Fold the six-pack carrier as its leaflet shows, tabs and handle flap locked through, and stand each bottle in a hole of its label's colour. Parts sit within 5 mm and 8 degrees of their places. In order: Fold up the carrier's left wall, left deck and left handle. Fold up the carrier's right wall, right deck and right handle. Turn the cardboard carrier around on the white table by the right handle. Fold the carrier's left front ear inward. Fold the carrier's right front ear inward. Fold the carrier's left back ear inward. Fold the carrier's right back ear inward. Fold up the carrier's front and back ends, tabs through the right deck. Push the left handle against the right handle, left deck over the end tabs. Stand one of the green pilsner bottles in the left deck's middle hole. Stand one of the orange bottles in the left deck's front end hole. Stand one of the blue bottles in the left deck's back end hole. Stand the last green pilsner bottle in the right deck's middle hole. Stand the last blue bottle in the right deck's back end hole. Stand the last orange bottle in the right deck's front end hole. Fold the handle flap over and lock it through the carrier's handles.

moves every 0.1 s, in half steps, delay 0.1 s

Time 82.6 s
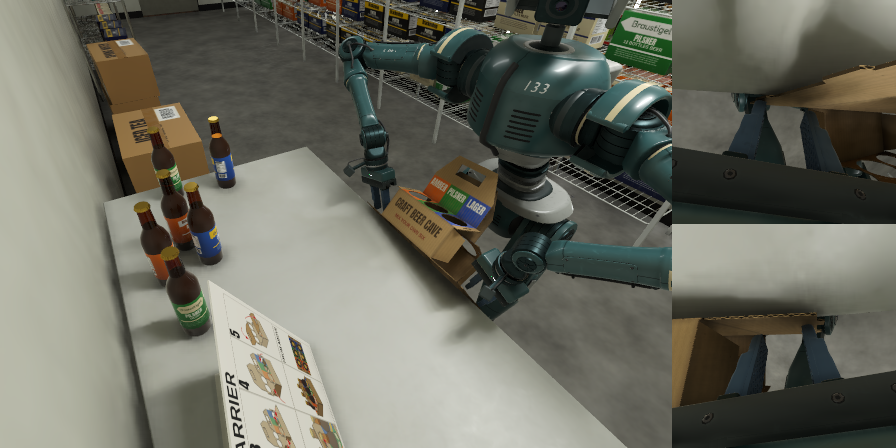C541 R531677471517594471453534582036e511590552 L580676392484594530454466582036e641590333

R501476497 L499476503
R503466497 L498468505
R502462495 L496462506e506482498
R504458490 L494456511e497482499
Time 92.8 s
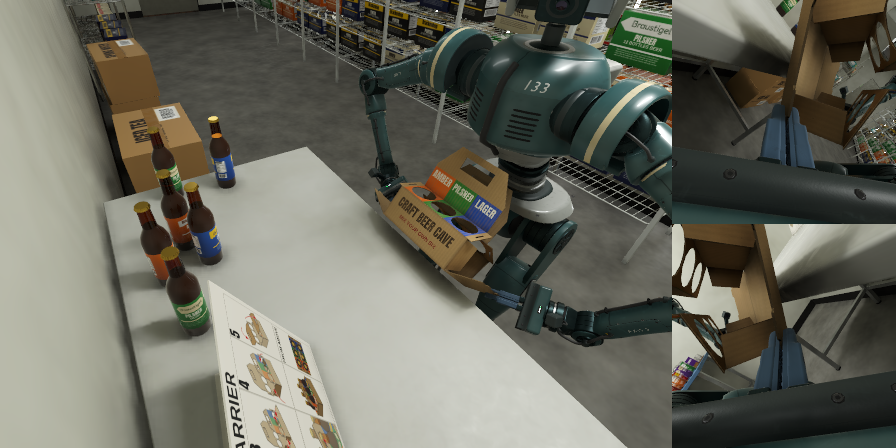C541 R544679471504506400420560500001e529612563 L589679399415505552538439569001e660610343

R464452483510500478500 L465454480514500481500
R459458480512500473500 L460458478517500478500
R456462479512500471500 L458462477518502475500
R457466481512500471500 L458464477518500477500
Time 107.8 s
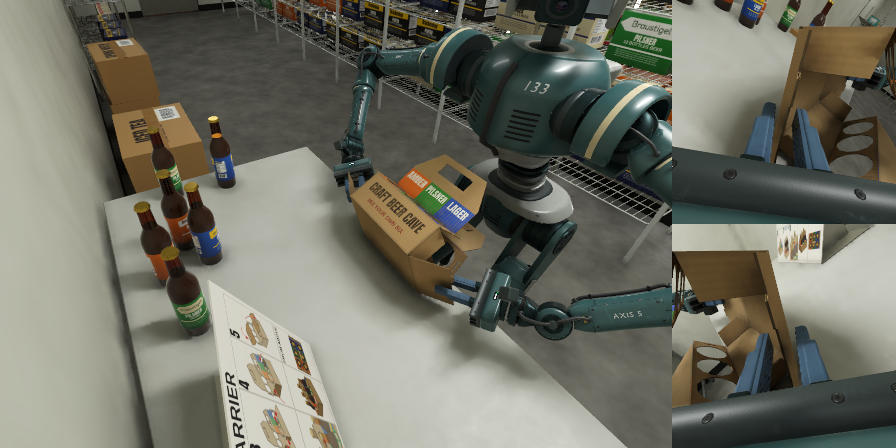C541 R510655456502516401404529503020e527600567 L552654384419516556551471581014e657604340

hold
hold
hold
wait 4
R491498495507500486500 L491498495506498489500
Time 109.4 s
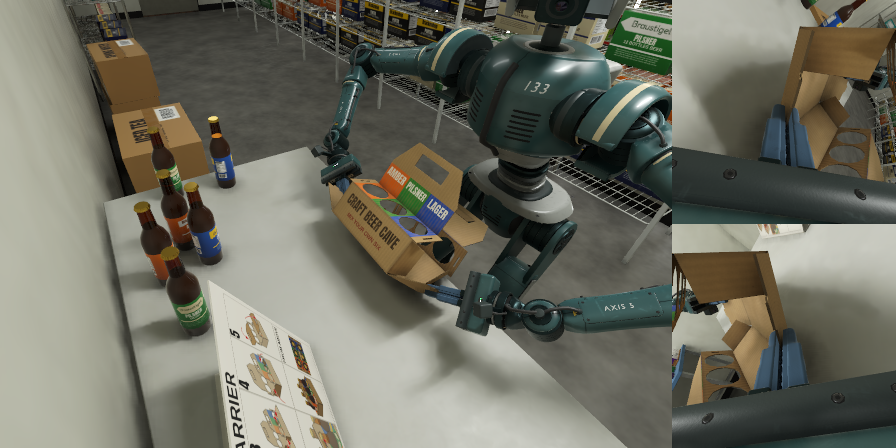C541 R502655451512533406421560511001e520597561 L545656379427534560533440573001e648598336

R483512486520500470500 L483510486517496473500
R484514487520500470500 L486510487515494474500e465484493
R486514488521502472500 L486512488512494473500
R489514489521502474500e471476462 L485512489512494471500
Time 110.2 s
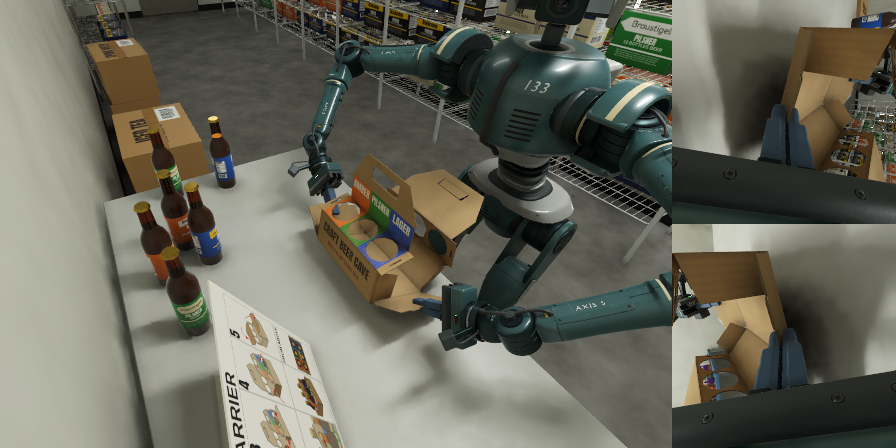C541 R495661445527551418450580533001e508591546 L539662375445551565496420560001e631590333

R495514487528502479500e476474449 L488514497503494472500
R497514488530500483500e478474448 L489514500498494470500e456480504
R497510488532500489500e481474451 L488510503492494471500e463478505
R502504488532500497500e485472459 L487504505487496475500e461476506
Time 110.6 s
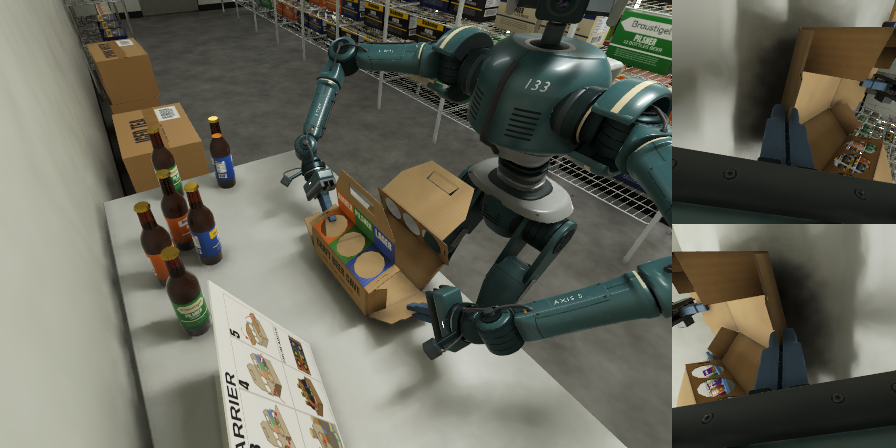C541 R494665442534563430462577551001e502586535 L537665374457563565475422558001e621585334

R506500489532500504500e488462457 L489498509480498478500e463462509
R508498488530500509500e490458456 L490496513475498482500e460456513
R508494488529500512500e494454455 L490492513474498485500e457454516
R508494488530498513500e497454451 L489490515474498485500e457450521
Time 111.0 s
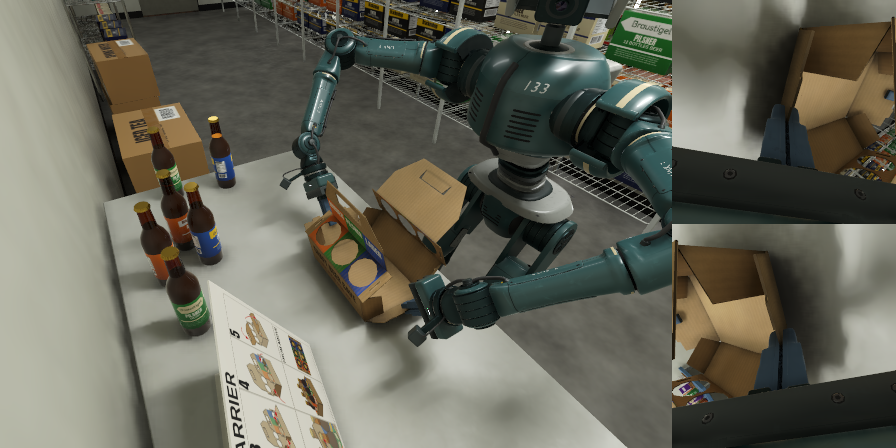C541 R494665440530579446460562568001e500577526 L535666375470579554460438568001e612577336

R510494487528498514500e499456446 L490492517472498486500e453448527
R512496488527500512500e502458443 L490492517473500488500e450454530
R512496488529500512500e505462439 L490492517475500487500e448458535
R512498486530498513500e506470437 L491494519474498485500e447464540
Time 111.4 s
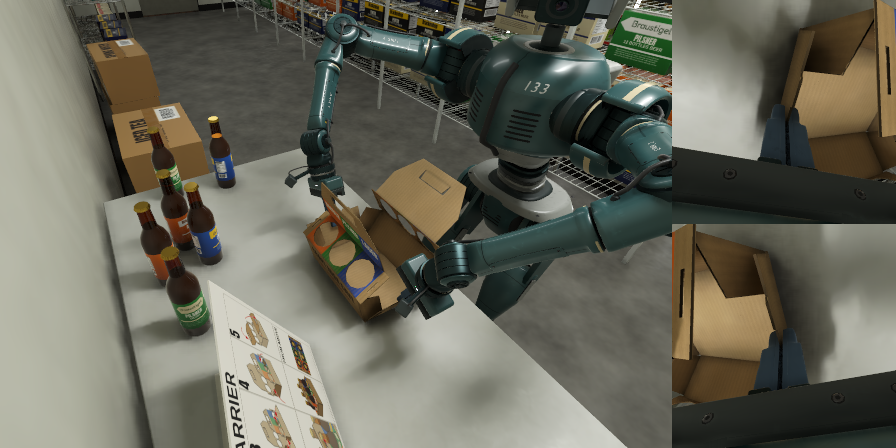C541 R495663437520592465454540579001e500566514 L534664377480592535454460579001e601566342

R512498486527498512500e507478440 L493496518475498487500e452472540
R508500492516500506500e505490465 L495498513486500493500
R506502498e501502491
R504502500501500497500e498506501
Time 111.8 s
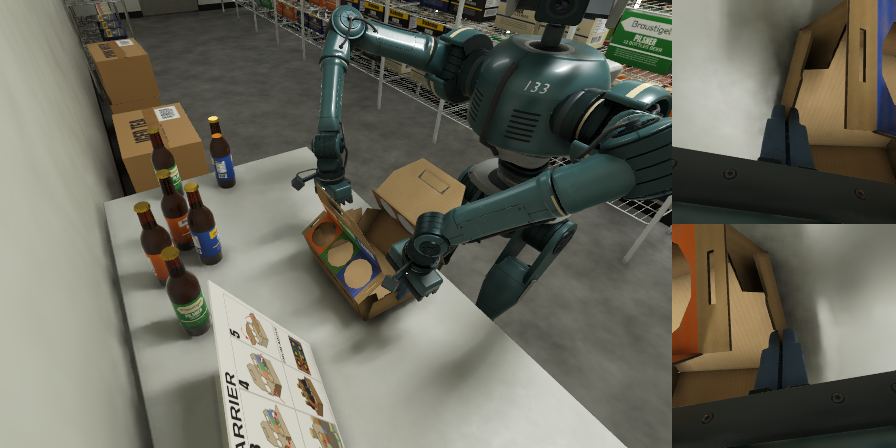C541 R497662435509598482450520584001e501560502 L532663380490598518451480585001e591559350

hold
R504504498
hold
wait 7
R504504498498500494500
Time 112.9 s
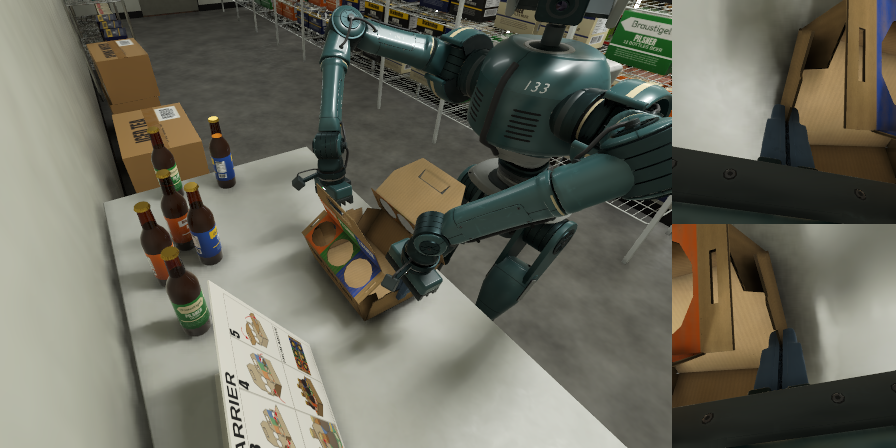C541 R497662435509598483450520584001e501560502 L532663380490598518451479585001e591559350

R501506502489500489500e490530539 L503502497511500506500e529526472
R499508507480500484500e484552570 L505504491521500513500e561554448
R498508510475500482500e487566582 L508506488527500517500e571566446
R498508510474500480500e494570579 L508506488527498517500e568566456
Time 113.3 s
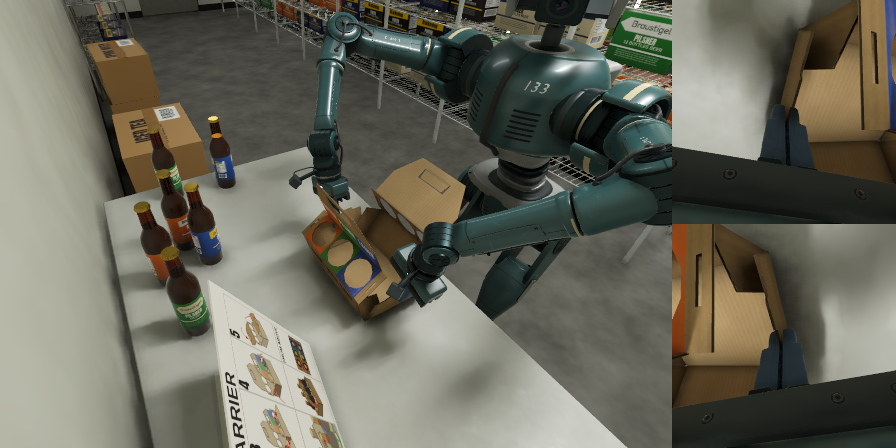C541 R496662436515595473451531582001e500566510 L533663379484595528453468582001e597565344

R497510508474500480500 L506506489526498515500
R497510508474502480500 L505508487526500515500
R497512508474502480500 L505510487524500516500
R497510508475500482500 L506508489523498514500
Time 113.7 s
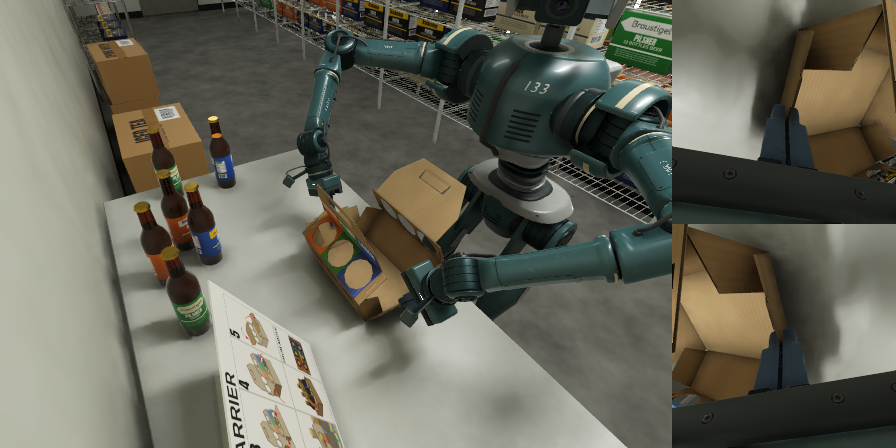C541 R495664439526585455457552573001e500579525 L534665376474585546458447573001e611578336

R500508504 L502504495515498509500
R501504502496500495500
R502502499
hold
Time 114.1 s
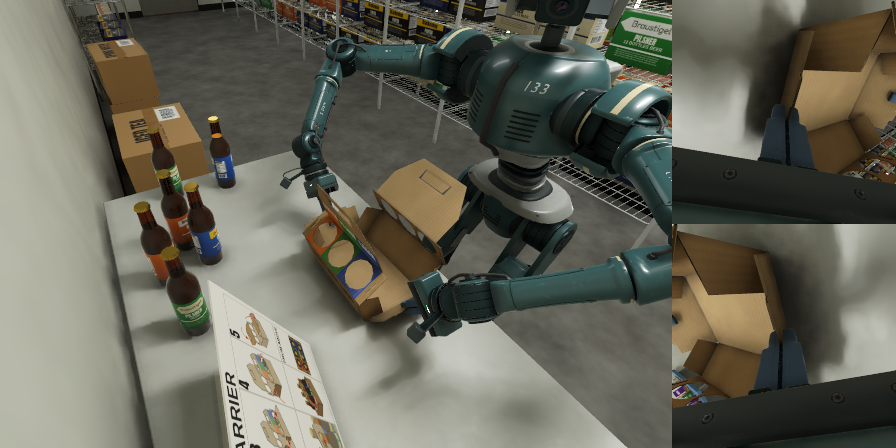C541 R494665440531579447460561568001e501585531 L535666375469579554461438568001e617585335

R502502499499500498516 L498500501500498500516
hold
hold
R499498498
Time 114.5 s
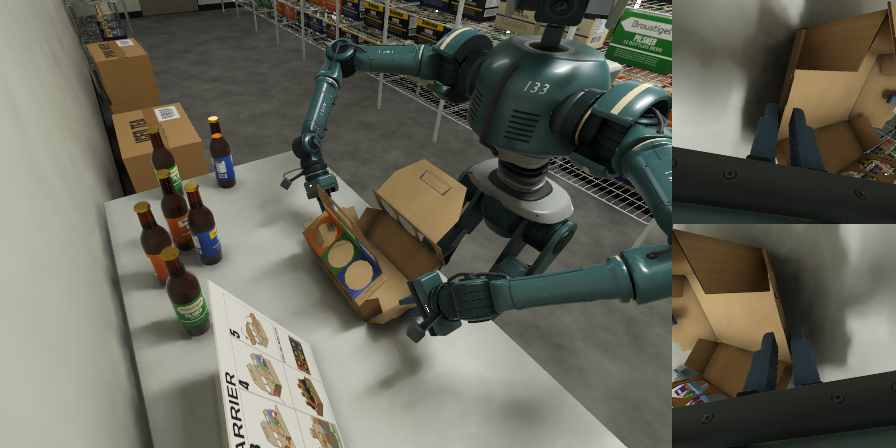C541 R494665440531579447460562568017e501586531 L535666375469579553460438568017e617585335

hold
hold
R498500501501500497500 L501500497502500499500
R492494501500500485500 L501496491514500492500
R484490504500502470503 L497490484526500485503
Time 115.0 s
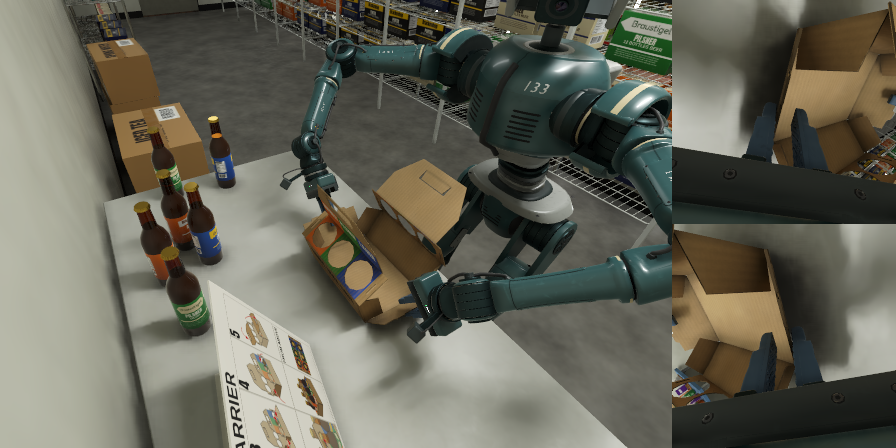C541 R494665440532578447461562568017e501586530 L535666375469578554460438567017e617585335

R478488505500502463500 L495484483532500484500
R480486504499502461506 L495484483534498483504
R487488501499504461500 L495488489534496483500
R490494498500506463506 L495494493534494483505
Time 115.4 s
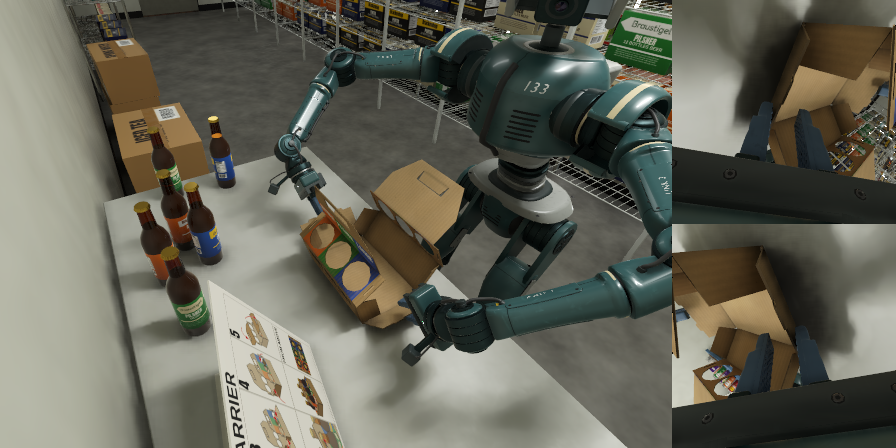C541 R490662441550568446479570568024e500592526 L534663371478568570451430552024e614591336

R494498496500508465500 L495498498532492482500
R498500494500510465505 L496500500532492482506
R498500494500510463500 L496500500532492484500
R498500494500510463511 L494502501532490482511
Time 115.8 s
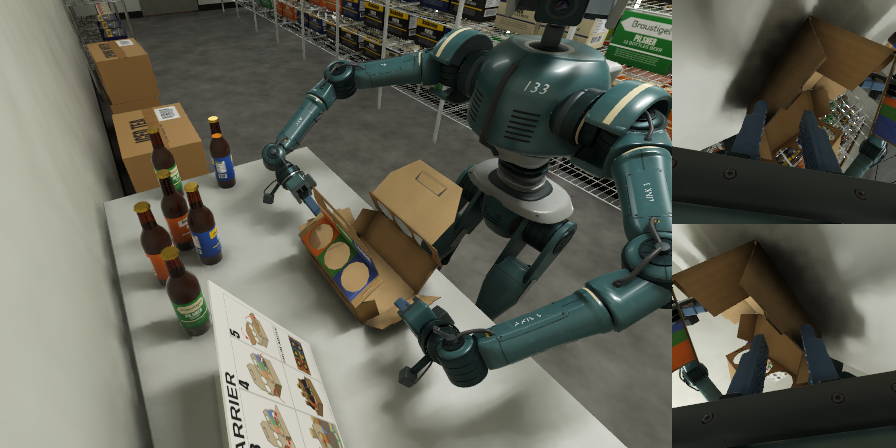C541 R489661440563552442503573569035e500598520 L533662371481551584439427531035e608597339

R495498493500508470500 L491498499527490486500
R495496493500508474517 L491494499524492490517
R494492492498508481500 L490492498517492493500
R492490491496508486521 L488492498514492496521
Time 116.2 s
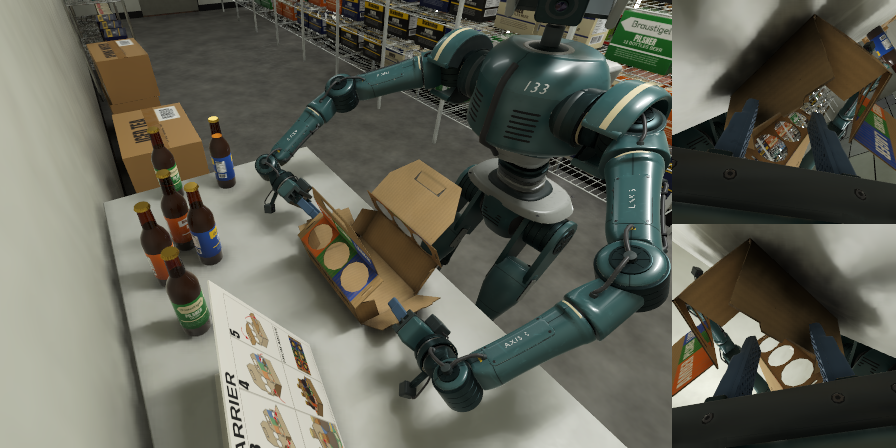C541 R488661439570535438525570567055e501605514 L531661370480534592429430511055e604604342

R492490491495508489500 L488490497510492498500
R491490489496508491521 L486490497510492498521
R491490489498508490500 L486488497510492498500
R492490491498508490521 L488490498510494498521
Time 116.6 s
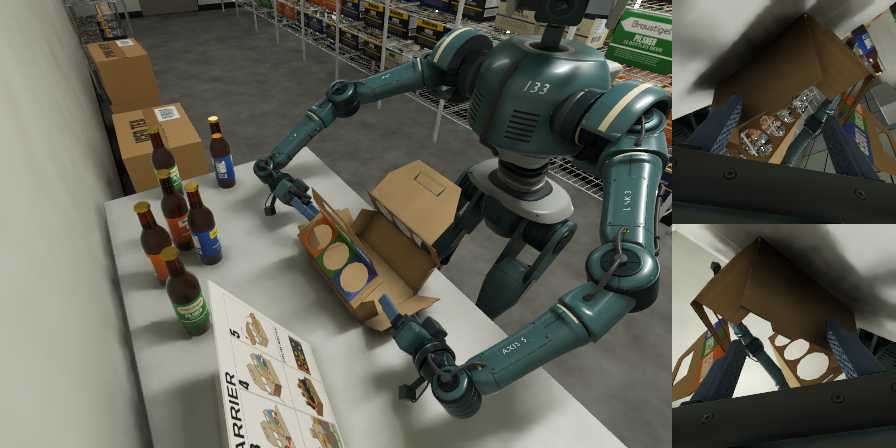C541 R486658437569527432536569563085e502608512 L528659370475527593427432500085e603606343

R492490491496508491500 L488490497511494500500
R492490491496506491500 L488492497511492500500
L493494499
R499498498499502498500 L497498499502498499500
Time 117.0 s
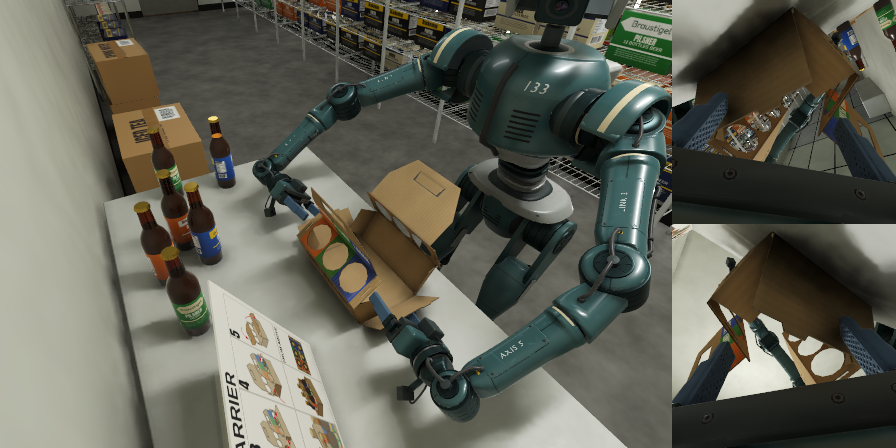C541 R484656435567520428544567560106e503609510 L526657369470520594427433491106e602608344

hold
hold
R494510502506492504500 L500512496494506496500
R490520507511486506500 L501520491489512494500
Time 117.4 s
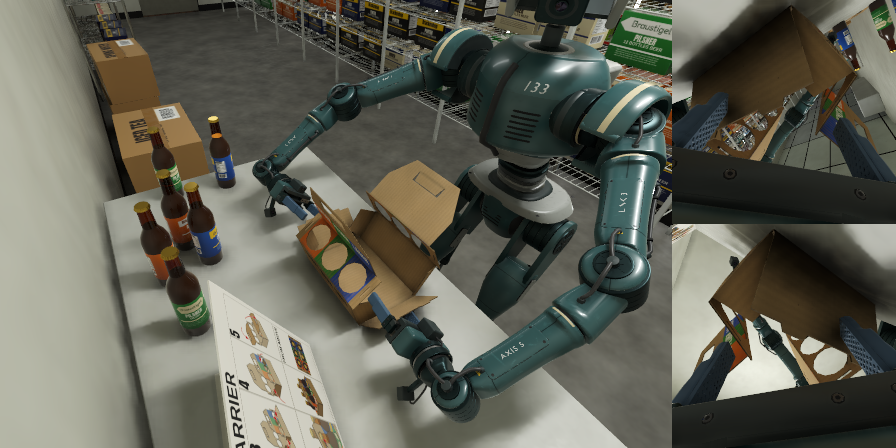C541 R484656434566519428545567559106e503610510 L525657369470519593426433490106e602608344

R487514501509490505500 L493514490491510495500
R487504495 L490506491
R485500491e524520418 L489500494
R490498491e529522420 L490498496
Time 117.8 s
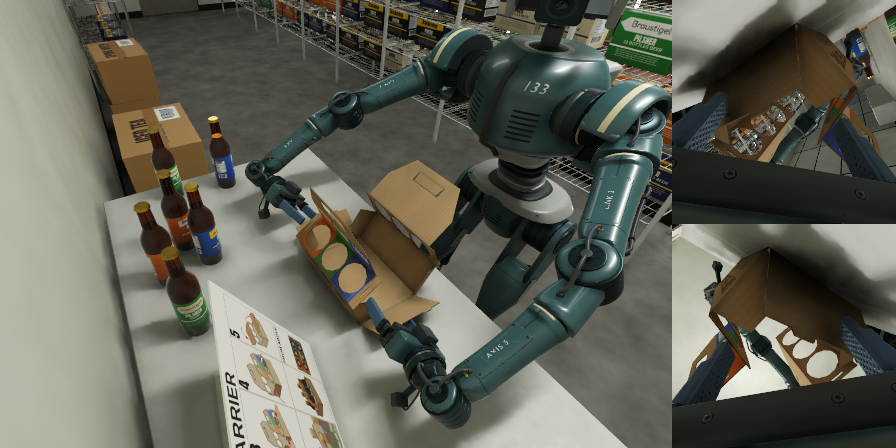C541 R481659435570525433539565566106e504611499 L524659367476525594424435498106e594610349

R497492488497502499500e502500499 L492492501503496503500
R502486490494506496500e477480564 L492486508506492504500
R503480492492508497500e478478566 L492482508506492504500
R507484491497506497500 L493484509
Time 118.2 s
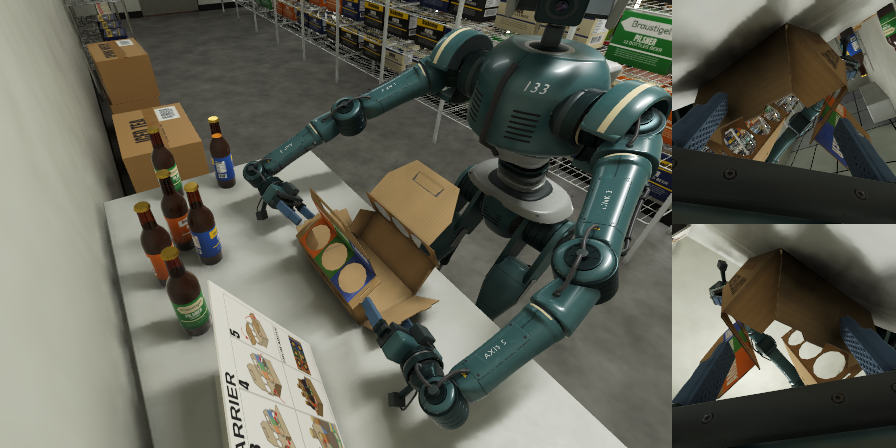C541 R480657432569523431541566563106e505612496 L522658367473523594425434495106e595610349

R510486483500500500500 L491486515500500500500
R512488482503496501500 L489488520497502499500
R514492481505496502500 L490492522497504497500
R514494481506494504497 L490494522496506495497
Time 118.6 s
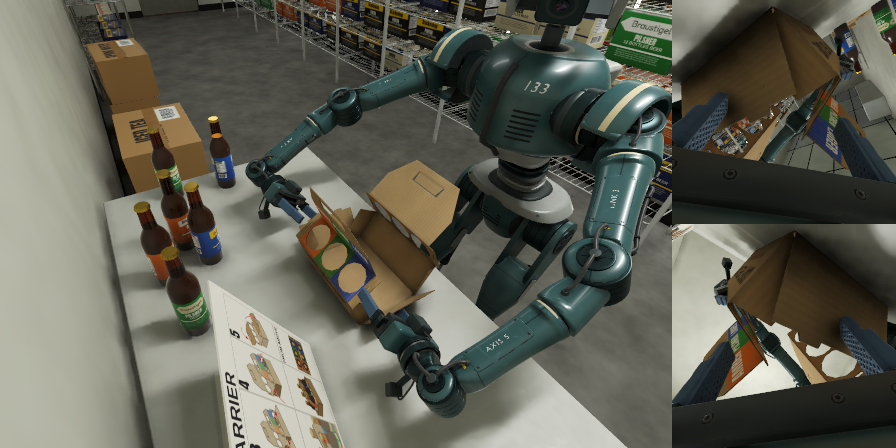C541 R482654429569522431542566563106e503609501 L520655371472522594425434494106e596607347

R512496482504494505500 L490496522494508496500
R512498486503496503500 L492498517
hold
hold
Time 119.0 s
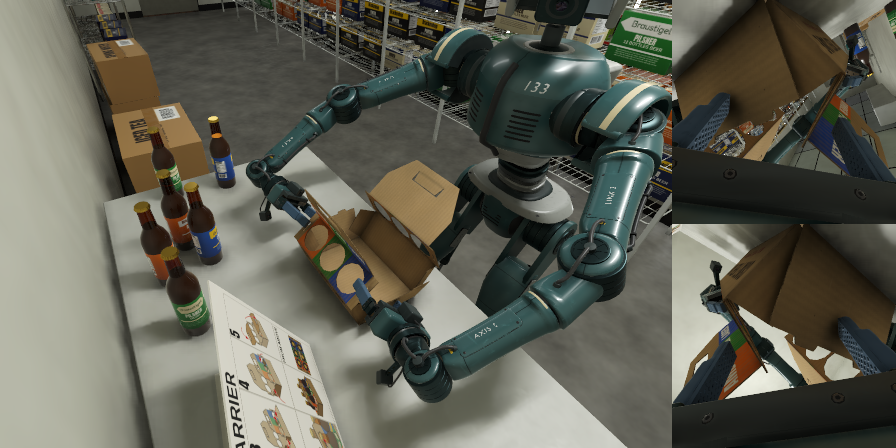C541 R485653426571526434538564567103e502606500 L518654375477526594424436499103e594606348

hold
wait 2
R507506501493500509487 L505506507493502509487e511488491
R512510503487498521481 L507512512484502520481
R514510507487498525500 L507510512484500524500
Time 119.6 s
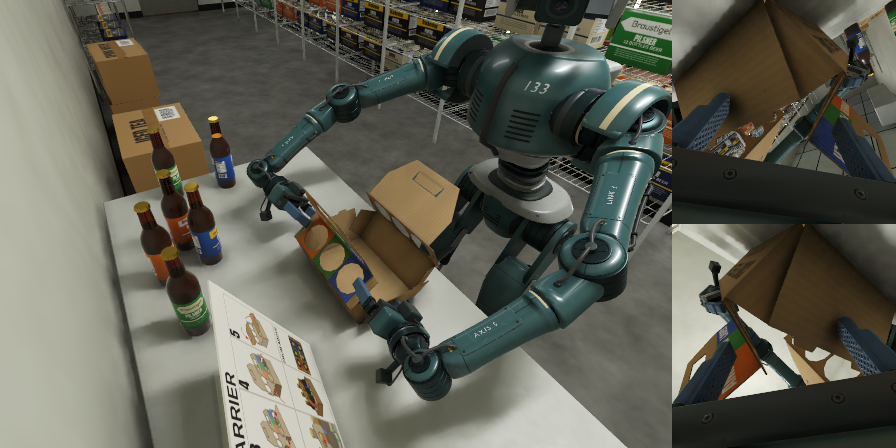C541 R486654426570527434536567566102e502606502 L519654375477527593425433501103e594605347

R513508505487500525487 L508508509485500526486
R510506504485500526500 L509508507484500524500
R510504504484500524496 L507506506486500523496
R510504504484500524500 L507504506487500525500
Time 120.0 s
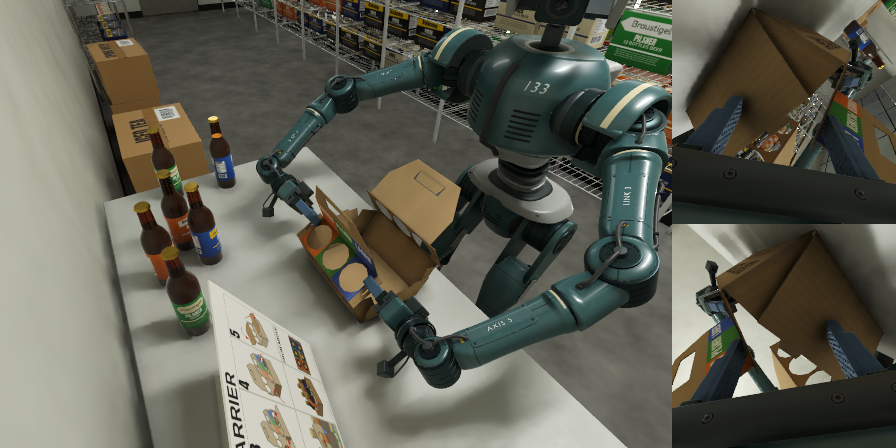C541 R488655427565534431521579558080e501604512 L521656378472533590439421510080e602603343

R510506504484500524500 L509504505484500524500
R508506503486500523500 L509506505484500524500
R508506503487502525496 L507506506485500526493
R508504503484502524500 L507506506487500525495
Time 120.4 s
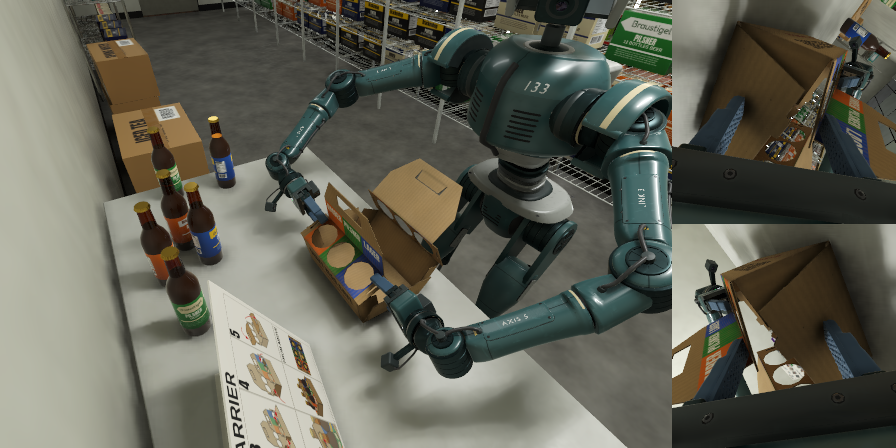C541 R490656428558537428505587548076e501603520 L522657379465537586456413520076e608602340

R508504503484500524497 L507506506486500523500
R508506503484500524500e503496523 L507506506486498523500
R508506503484500524500 L507506506487500525497
R508506503484500524500 L506508504487500525500
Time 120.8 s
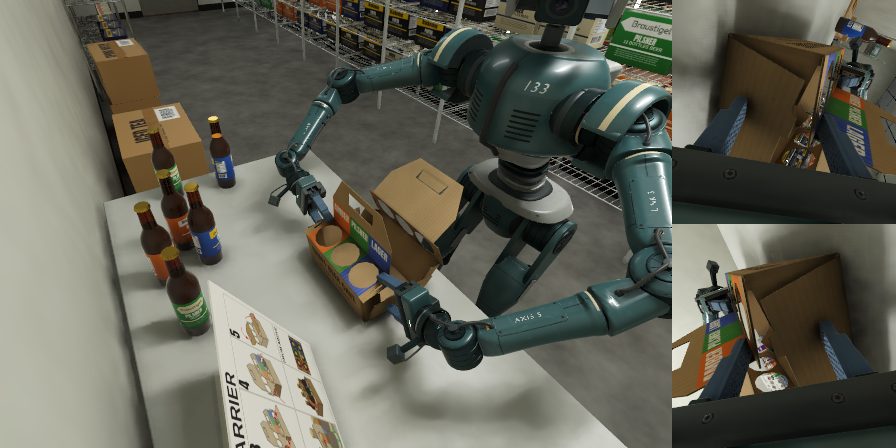C541 R492658429550539423487592538069e503603526 L524659380457539582473408529071e615603338

R508508503483500522500 L507508506487500525497
R509506501483500522500 L507508506487500525490
R507506501484500520512 L504506505490500524515
R504498500486498504500 L502500504504500514500
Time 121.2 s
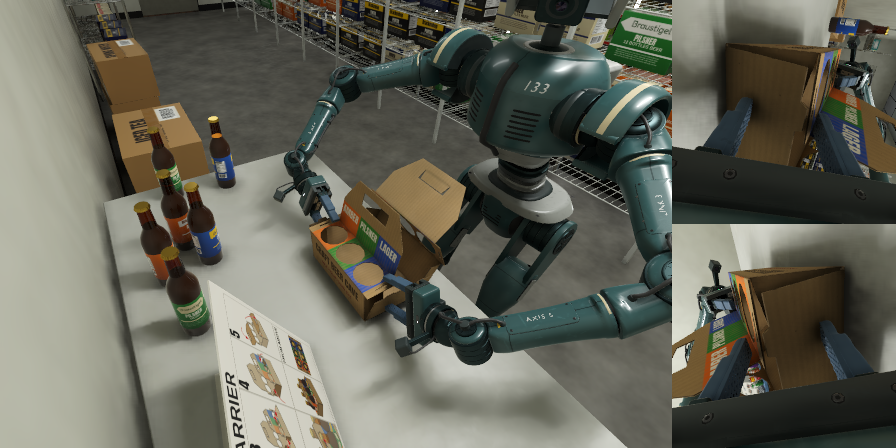C541 R494659429544538418471592527069e505605531 L525660381450537578491408539059e620605337

R502494499490498487500 L499494503516502502500
R499494498495498487500 L498494501513502499500
L500498500506502499500
hold
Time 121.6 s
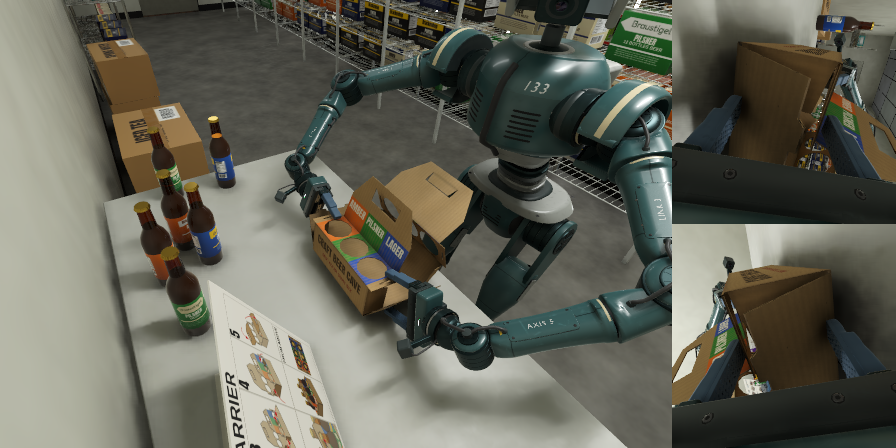C541 R494659429545530416473594519081e506608532 L525660382449530580497406533081e621608338

hold
hold
hold
R496500502512502502503 L498498496493498490503
R493500505525504502507 L499498492487498479507e491458489
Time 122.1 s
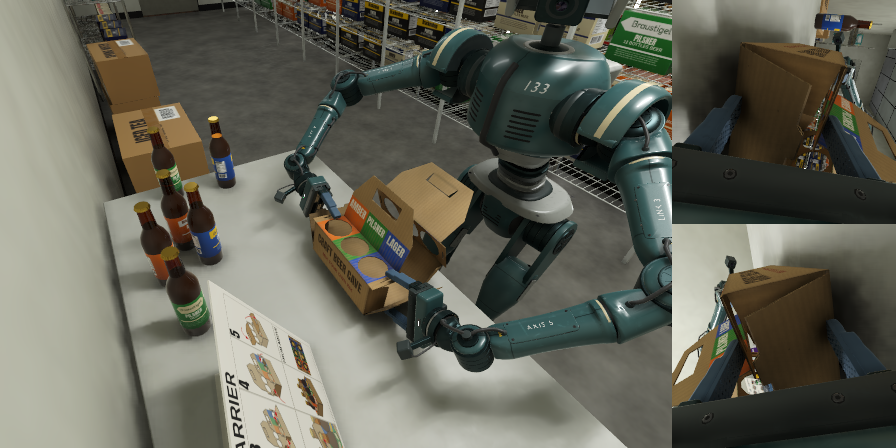C541 R494658429545530416473594519081e506608531 L526660382449529581497405532081e621609338

R490498507528504499500 L500496489490500472500
R489498505525502492505 L497496488499500468505
R489494505524500485500 L495492487504500468500
R488490503523500484506 L495488489505500470507
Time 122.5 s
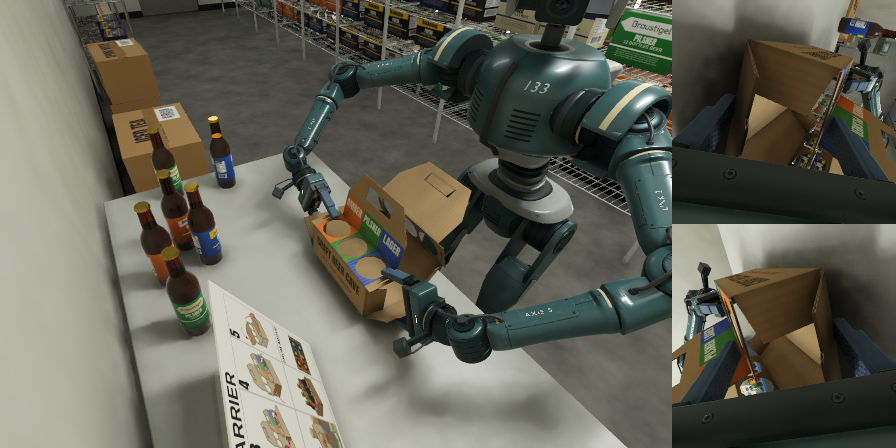C541 R492658430544544422475590537093e503601531 L525659379456544578478410538093e617601337

R488486503524498481500 L497484488506502469500
R488484503523498477500 L498484490508502468500
R488488503520500474500 L495488489512500473500
R490490502513502470504 L494490492518498477504
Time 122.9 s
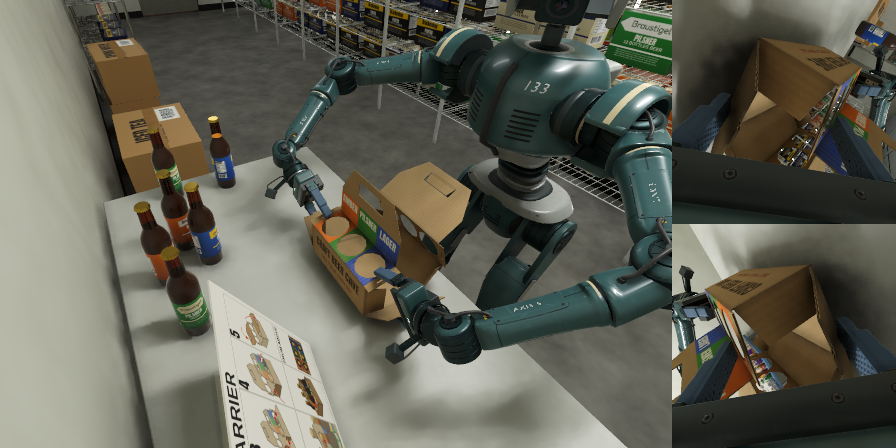C541 R490655431552550431488584552099e501596524 L524656377468550581457416534100e610596338

R492492501508504468500 L494492492522496480500
R491494499508504468500 L494494492523496482500
R491494499508504468500 L496494491521498482500
R491492499507504471500 L496494491519498483500
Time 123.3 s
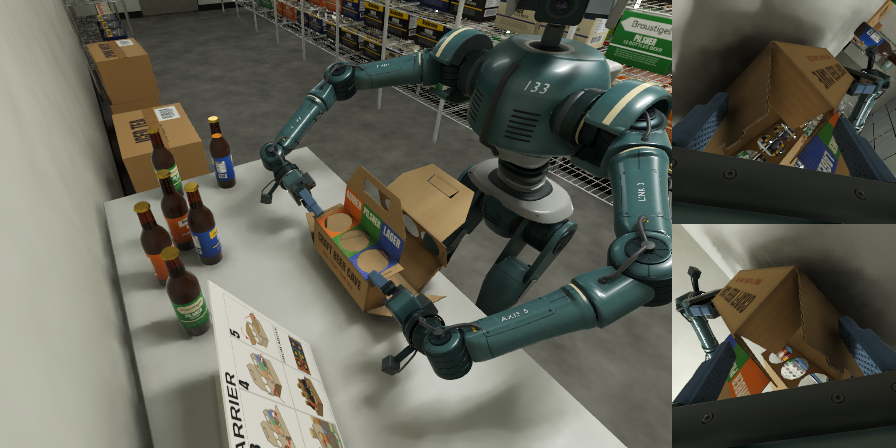C541 R488653431562543434509580560104e500598518 L523654375474542587443421521104e604598340

R494496502504502483500 L498496496513498490500
R498498501499500494503
hold
hold
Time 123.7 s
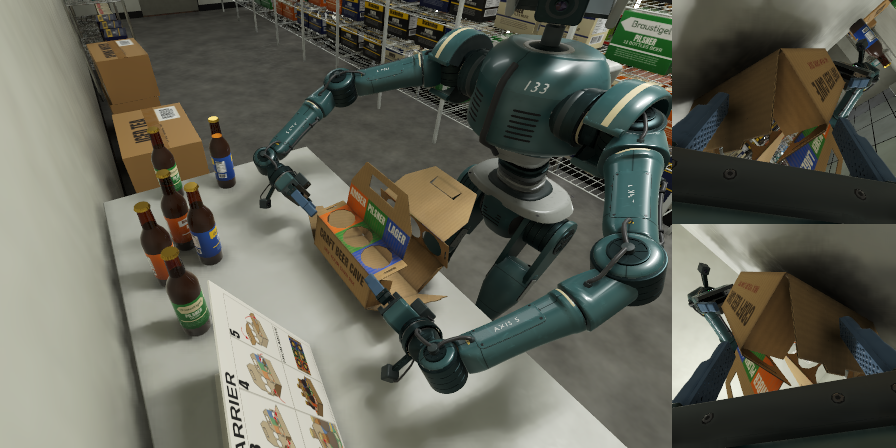C541 R486652432566535434521576562107e500601514 L523653374476535590436424513104e601600342

L499500498
hold
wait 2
R498504505498500505500 L502502495497500503500
R494506511498500510500 L506506489492500508503
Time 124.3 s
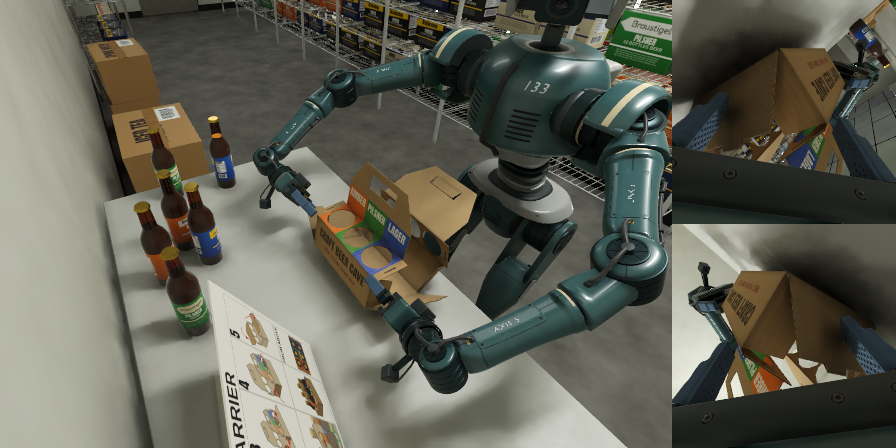C541 R486652431566535434521576562107e500601514 L523653373476535590436424513104e601600342

R493508514497498512500 L508506488491500508500
R494508511497498514500 L509508490489502509500
R498512510498496516500 L509512490487504510500
R500512511498496516500 L508512492487504510500
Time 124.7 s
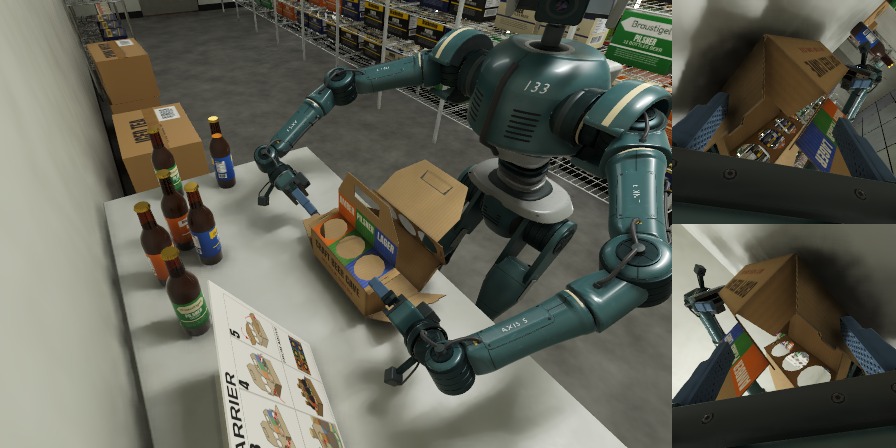C541 R485654434563540434513579560107e500600516 L524655371474540588441421519104e604600341

R499508507500498511500 L506508498
R499502503
hold
hold
